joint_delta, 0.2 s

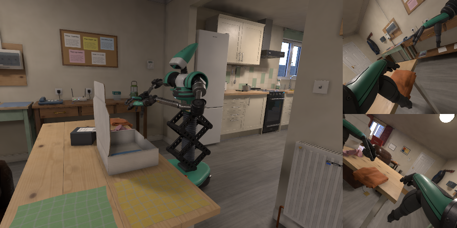R joints 53 82 -72 133 -14 -31 94, 494 -180 895, 51 26 -82, 79 24 57, 96, tips 15 -12 123, 21 105 124, 4 106 125, -13 106 122, -28 104 102. L joints 45 49 -46 111 74 -36 -9, 525 48 892, 20 -42 -89, -58 68 -45, 96, tips 15 12 123, 21 -104 125, 4 -107 125, -12 -107 121, -28 -104 103. Torso joints 220. Base. Camera 975 1500 1205, -46 -86 -21, -88 46 3

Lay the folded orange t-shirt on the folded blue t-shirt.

R453467510484364482606500t500500500i500501500m500500500r500501500l500500500 L420511529535389591601500t500500500i500498500r500500500l500499500
